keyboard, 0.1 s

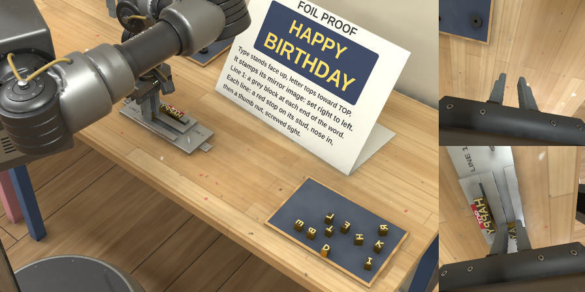R -156 1019 1123, 0 100 0, -63 1 -78, 15. L -262 936 1431, 0 100 0, -63 0 -77, 23. Base. Camera 1055, 0 71 70, 100 -1 0

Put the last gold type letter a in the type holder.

R> a1 w1 x15
